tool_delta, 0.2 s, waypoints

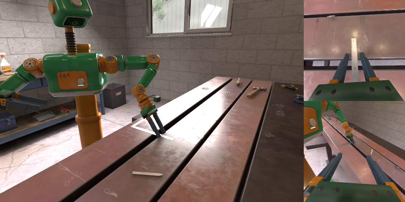R -418 218 621, 92 32 23, 27 -10 -96, 80. L 36 418 751, 46 84 -29, -53 0 -85, 36. Camera 1283, -1 32 95, 100 2 0

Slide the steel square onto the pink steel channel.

R500500501 L502500499500500500501
